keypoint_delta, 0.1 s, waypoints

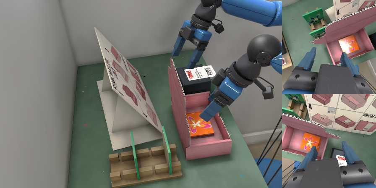R 89 593 889, -43 89 -15, -53 -12 84, 75. L 136 592 636, -49 86 13, 42 10 90, 75. Base. Camera 815, -6 64 77, 100 10 0

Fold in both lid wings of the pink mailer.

R492500485497496496482487483 L468497510496505490493493493 B501500500
